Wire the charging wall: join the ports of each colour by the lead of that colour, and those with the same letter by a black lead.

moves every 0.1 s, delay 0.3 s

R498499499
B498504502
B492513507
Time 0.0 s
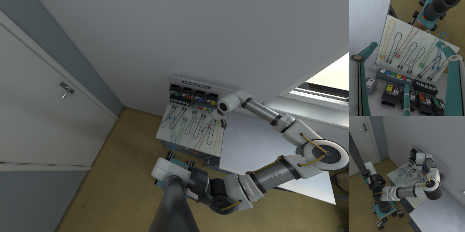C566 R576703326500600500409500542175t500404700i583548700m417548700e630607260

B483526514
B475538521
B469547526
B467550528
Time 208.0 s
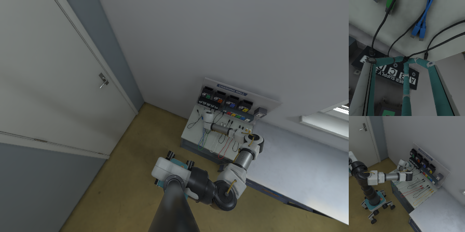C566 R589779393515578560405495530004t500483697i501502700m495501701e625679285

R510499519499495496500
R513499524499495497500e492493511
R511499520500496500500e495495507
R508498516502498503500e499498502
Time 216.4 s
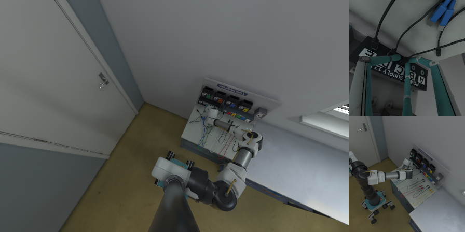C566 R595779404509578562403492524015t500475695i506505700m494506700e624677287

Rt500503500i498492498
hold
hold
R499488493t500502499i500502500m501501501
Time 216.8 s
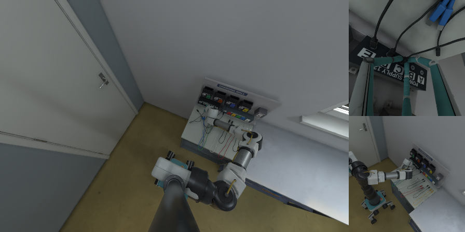C566 R595780404509578562403492524009t500480696i506502699m494503699e624677287

R496479488t500504498
R492472481t500505498i499503501
R490474478t500502499i498499500
R491482484t500495503i499498500
Rt500492504
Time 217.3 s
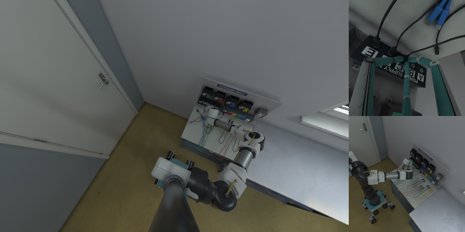C566 R594775401510578562403492525007t500484694i506505700m494504700e626674285

Rt500492504
Rt500495502
Rt500497501
hold
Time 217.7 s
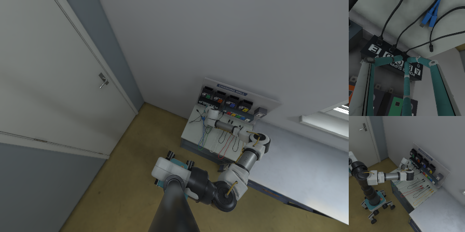C566 R592770397510578562403492525012t500477698i506504700m494504700e628672284

R498499499e501506497
Re502518492
Re503531485
Re502539482
Re499542481
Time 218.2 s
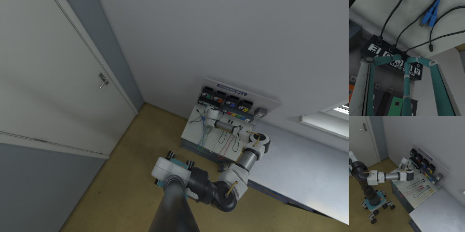C566 R592770397510578562403492525014t500474699i506504700m494504700e628672284

R499499500e496542482
Re494542482
Re491542483
Re488542483
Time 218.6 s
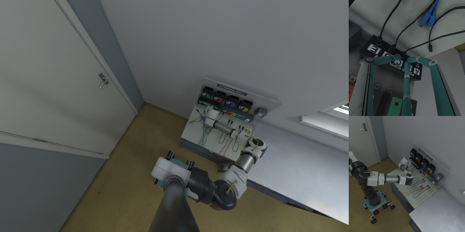C566 R592771397509578561403492525014t500474699i506504700m494504700e628687277

Re485541484
Re482541485
Re479540486
Re477537488
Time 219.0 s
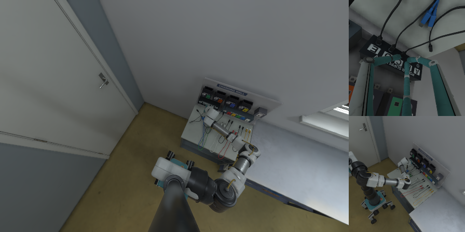C566 R592770397509578561403492525014t500474699i506504700m494504700e625701272

hold
Re491514495
hold
hold
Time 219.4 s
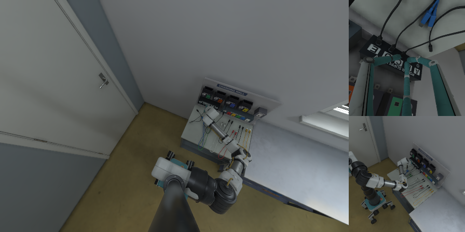C566 R592771397509578561403492525014t500474699i506504700m494504700e618713268

hold
R494499500499496499500
R488499500498492499500
R482499501497487498500
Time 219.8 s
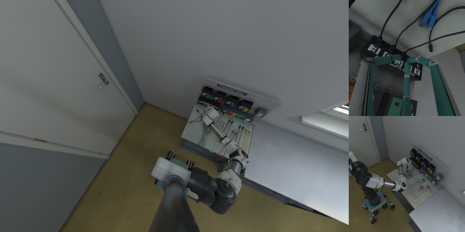C566 R592770397510578562403492525014t500474699i506504700m494504700e617714267

R477500501495483498500
R474500502495481497500
R472500503494480497500
R471501502494479497500
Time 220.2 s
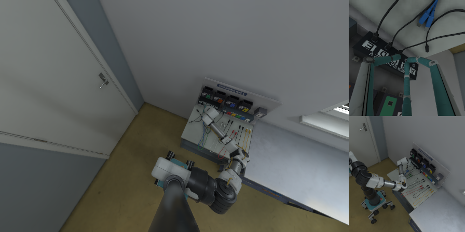C566 R588771398505580560401494515014t500474699i506504700m494504700e618713268

R472501502494479497500
R477506502494479497500
R482513502494479497500
R489523501495480498500
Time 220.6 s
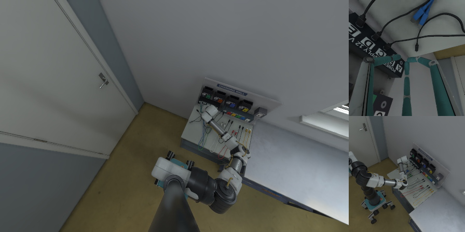C566 R578772398494584555400498491014t500474699i506504700m494504700e618709273

R496528501495482498500
R499527499496486498500
R500519500497489498500
R500511499
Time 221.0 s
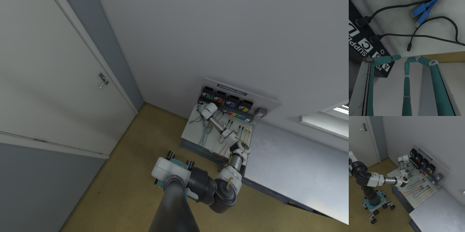C566 R572779398483588545406500465014t500474699i506504700m494504700e616704280

hold
hold
hold
R498505500
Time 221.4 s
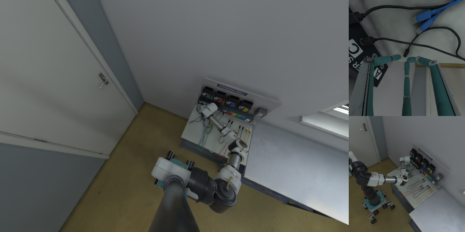C566 R572784398480589541410500456014t500474699i506504700m494504700e614704282

R498512501
R497517502
R497517502
R498516501
R499514501
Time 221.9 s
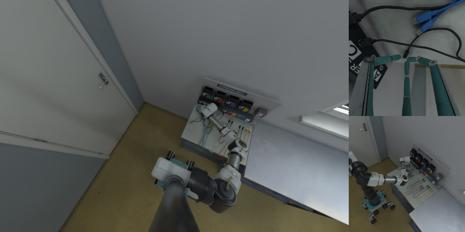C566 R572786398480589541410500456014t500474699i506504700m494504700e613705282

R499509500
R498504500
hold
Ri500500499
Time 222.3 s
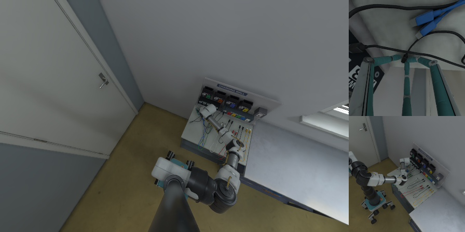C566 R572793399480589541410500456014t500474699i506504700m494504700e610707283

Ri501500499
Ri502500500
hold
Rt500502500i500500501m504498499
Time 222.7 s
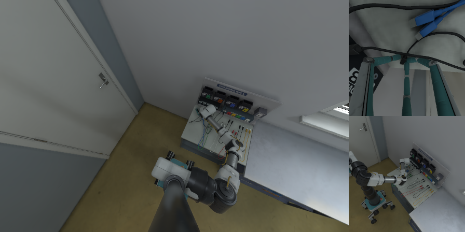C566 R572793399480589541410500456013t500474699i505503699m494503700e610707283

Rt500504500i498499501m506497499
Ri497499501
Rt500504500i496498500m506497499
Rt500499500i495498500
Rt500501500i498499499m505498498
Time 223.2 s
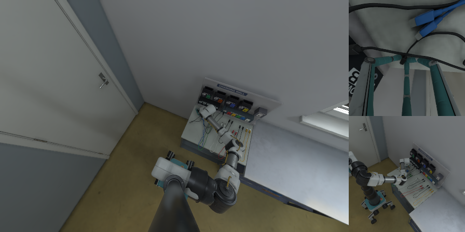C566 R572793399480589541410500456010t500477699i505502699m495502700e610707283

R499499500t500519494i477487488m526486486
R499493500t500537484i457476470m546475468
R499485500t500541481i451473463m552471461
R499480500t500532487i459477472m544476470
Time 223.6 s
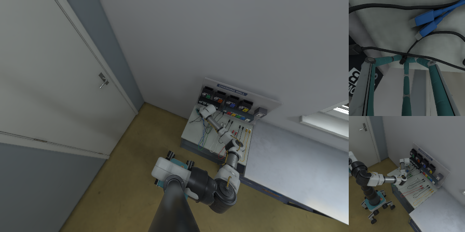C566 R572793399480589541410500456008t500478699i504501700m495501701e610707283

R499481499t500530488
R498487499
hold
hold
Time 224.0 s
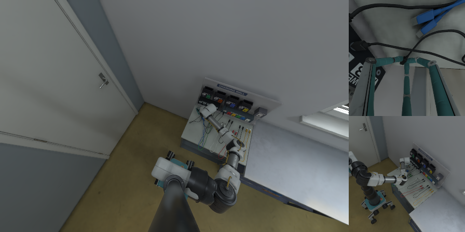C566 R572789399480589541410500456004t500483697i502502699m496502700e611706283

hold
hold
R498491500500504500500
R498481500501509501500
R497470501501514501500
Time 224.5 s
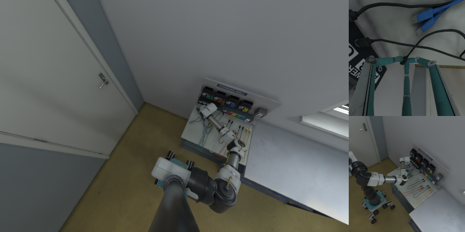C566 R572787399480589541410500456004t500483697i502502699m496502700e612705283

R496463500501518502500
R495458501502521502500
R494455501502522502500
R495454501502522501500
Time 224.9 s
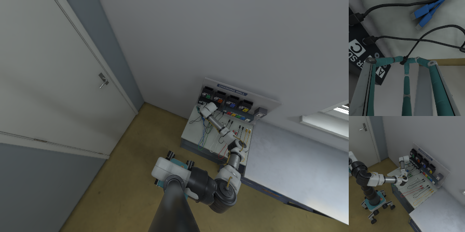C566 R572781399484589544406500466004t500483697i502502699m496502700e613705282

R495454501502522501500
R495454502502522502500
R495455502502522502500e494491512
R496456502502521502500
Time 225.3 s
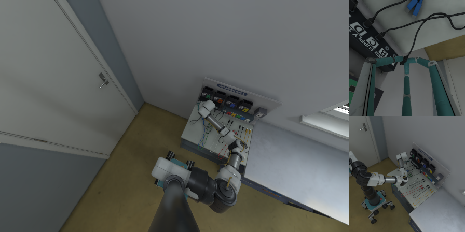C566 R571764400496587549400498495004t500483697i502502699m496502700e614704282

R496460501501520501500
R496467501501516501500
R497475501501512501500
R498486500500507500500
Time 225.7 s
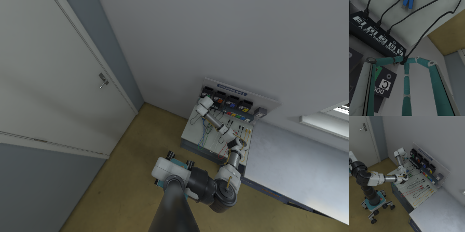C566 R571750401506586551402495520004t500483697i502502699m496502700e612701286

R498493499500504500500
hold
hold
hold
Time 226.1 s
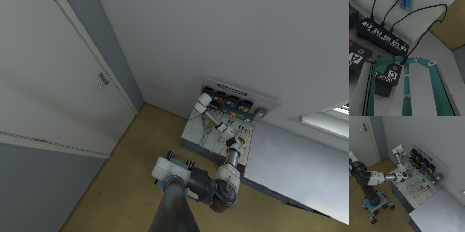C566 R571743401511586550405494530004t500483697i502502699m496502700e610700289

hold
hold
R502499512498503499500
R506498523496506499500
